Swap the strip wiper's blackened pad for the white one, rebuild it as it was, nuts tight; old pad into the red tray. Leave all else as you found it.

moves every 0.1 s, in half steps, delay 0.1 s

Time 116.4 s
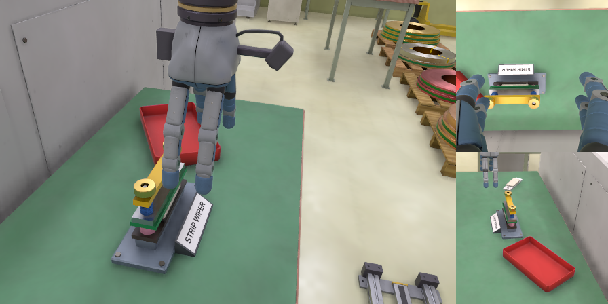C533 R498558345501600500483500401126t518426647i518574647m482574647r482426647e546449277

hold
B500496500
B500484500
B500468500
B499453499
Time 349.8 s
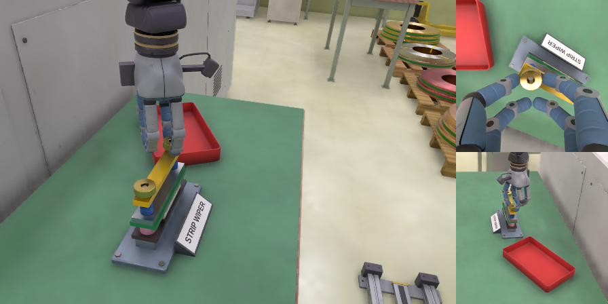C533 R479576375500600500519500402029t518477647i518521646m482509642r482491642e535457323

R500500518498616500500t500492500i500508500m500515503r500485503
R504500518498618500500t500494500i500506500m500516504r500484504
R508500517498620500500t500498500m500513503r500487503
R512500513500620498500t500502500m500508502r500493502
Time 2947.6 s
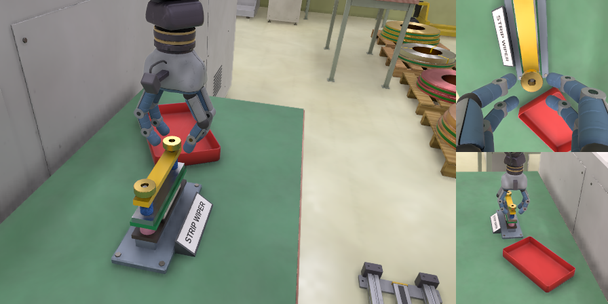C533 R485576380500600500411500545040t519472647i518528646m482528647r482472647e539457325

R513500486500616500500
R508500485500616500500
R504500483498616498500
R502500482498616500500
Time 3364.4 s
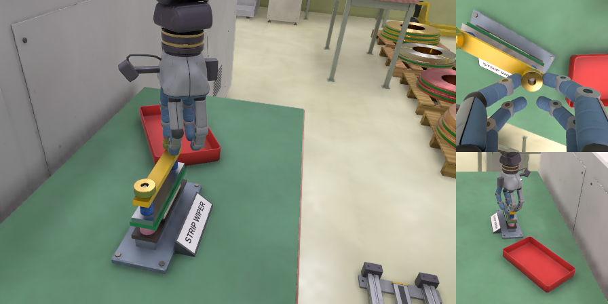C533 R487576377500600500466500594025t519480646i518521646m482510643r482488643e540456324

R498500504500468500500i500483494m500494498r500506498
R497500506502450500500t500511496
R493500509502426500500
R489500511502402500500i500484495m500498500r500502500
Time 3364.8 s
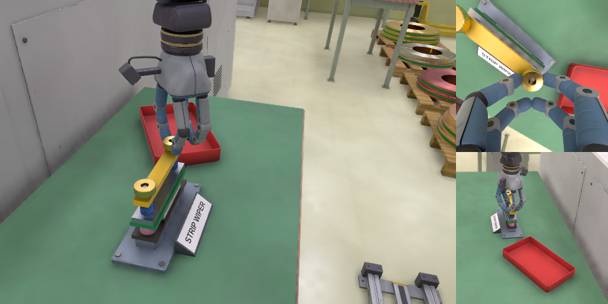C533 R487576379500600500437500578024t519481646i518521646m482506642r482492642e539456324

R485500510500388500500t499510497i500486495m500499500r500501500
R485500508500384500500t499509497i500486496m500500501r500500501
R485498508502382500500t499508497i500488496m500501500r500499500
R483498506502382502500t499507498i500491498m500503501r500498501
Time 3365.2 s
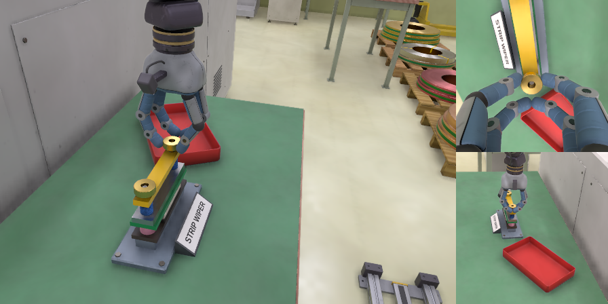C533 R484576380500600500400500510023t520481646i518520646m482506643r482492643e537458325

R482500500502382502500t499506498i501492498m500504501r500496501
R482500498502382502500i501493498m500504501
R485500492502380500500i501493498
R485500490502380500500t499508497i501491497m500499500r500501500
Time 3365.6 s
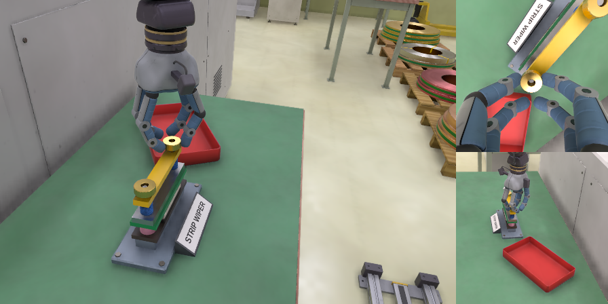C533 R480576379500600500425500434025t519480647i518520646m482510644r482488644e536458325

R490500485500382500500t499509497i501489496
R492498483500382500500i501489497m500497499r500502499
R496498482500382500500t499508497i501491497m500499500r500501500
R500500482502382502500t499507498i501493498m500502501r500498501
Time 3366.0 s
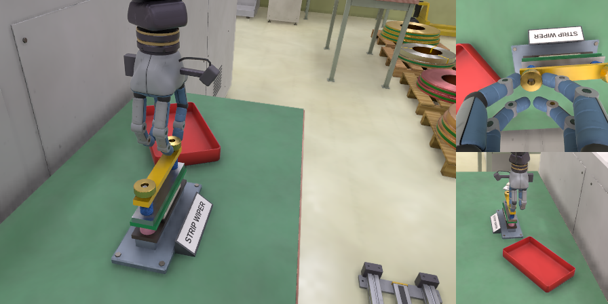C533 R479576376500600500498500400024t519479647i518520646m482508643r482490643e535458324

R498500484502394502500t499508498i501493498m500502501r500499501
R504500485500416500500t500505498i501495498m500504501r500496501
R503500492500444500500t499507498i501493498m500502500r500498500
R504500496500474500500t500506498i501495499m500503501r500497501
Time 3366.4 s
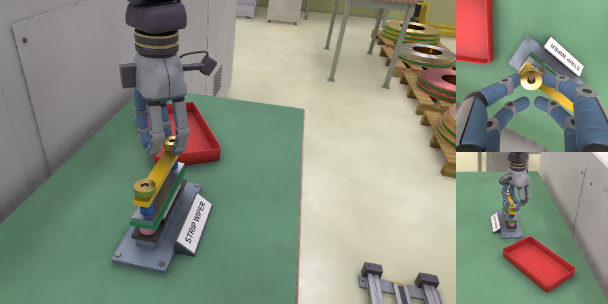C533 R480576373500600500555500417025t519479647i518520646m482511644r482487644e536457322

Rt500508498i501493499m500499500r500501500
Ri501493498r500501500
Rt499509497i501491497m500497499r500503499
R500500500500504500500t500504499i501496499m500499500r500501500
R498500500500508500500t500500499i500501500m500501500r500499500
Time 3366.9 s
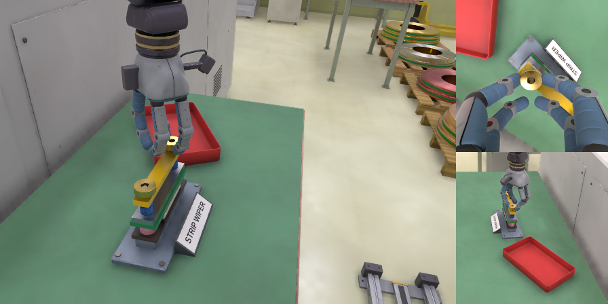C533 R480576373500600500557500418025t519479647i518520646m482510644r482488644e536457322

R498500502500520500500t500499500m500503501r500497501
R496500504500536500500i500501500
R497500508500560500500t500499500i500501500m500503500r500497500
R498500514498588500500t500499500i500502500m500503500
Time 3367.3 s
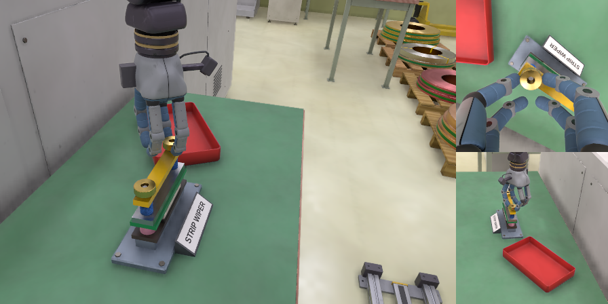C533 R479576374500600500536500407029t519477647i518522647m482513645r482485645e536457323

R500500516498608500500t500495500i500505500m500506500r500494500
R500500518498614500500t500493499i500507500m500512501r500489501
R504500516500616500500t500496500i500505500m500512502r500489502
R508502517500616500500
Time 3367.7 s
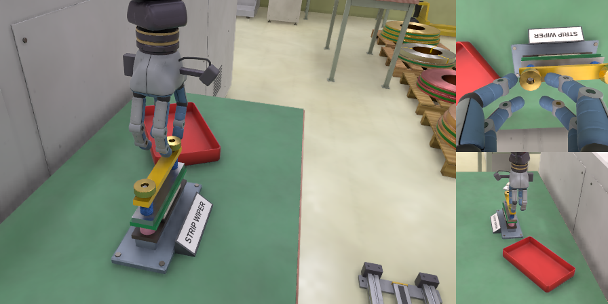C533 R479576378500600500460500408040t519471647i518527647m482523646r482477646e535458325

R512500515500616500500m500505501r500496501
R514500513498616500500
R515500506498616500500r500499500
R517502504498616498500m500501500r500499500
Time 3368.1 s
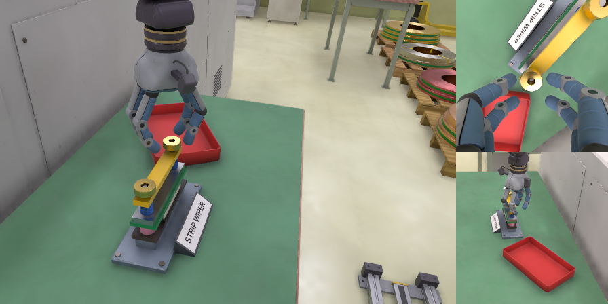C533 R482576380500600500406500466040t519472647i518528647m482527647r482473646e536458326

R518500502498616498500
R518500500500616500500
R515500494500616500500
R515500490500616500500
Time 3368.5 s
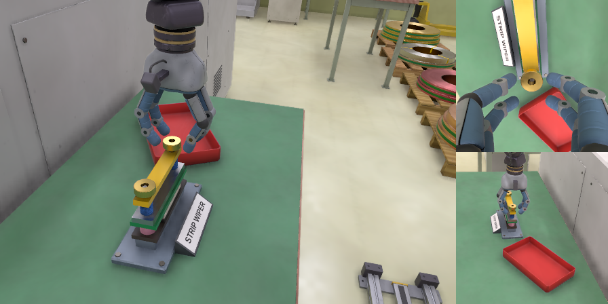C533 R485576380500600500407500536040t519472647i518528647m482528647r482472646e538457325

R513500488498616500500
R511498487498616500500
R506502485498616500500
R504500483500616500500
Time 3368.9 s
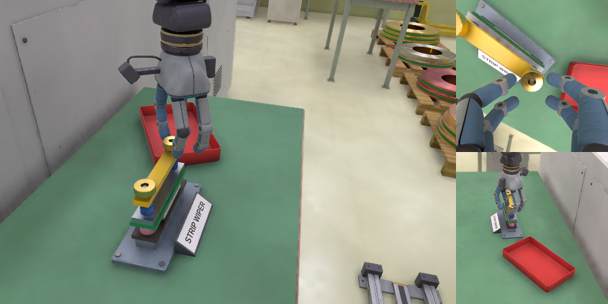C533 R487576377500600500462500592040t519472647i518528647m482528647r482472646e540456324

R500500482500616500500
R498500482498616500500
R494500485498616500500
R490500485498616498500
